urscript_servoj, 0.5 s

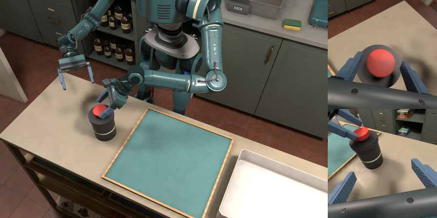R joints 16 33 -19 108 -111 54 -32, 510 -121 1009, 52 72 -46, 81 -58 0, 110. L joints 53 35 -60 102 -130 57 18, 558 59 1019, 54 -48 -70, -66 -76 1, 75. Torso joints 489. Base. Camera 1044 696 1932, -53 -36 -77, -57 82 1
servoj([0.2793, 0.5750, -0.3296, 1.8935, -1.9454, 0.9449, -0.5561]) # right
rq_move(0) # right
servoj([0.9271, 0.6171, -1.0538, 1.7814, -2.2773, 0.9914, 0.3140]) # left
rq_move(82) # left
set_torso([0.489])
set_base([0.000, 0.000, 0.0000])

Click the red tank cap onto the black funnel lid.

servoj([0.9454, 0.8632, -0.9416, 1.9842, -2.0779, 1.0526, 0.2676]) # left
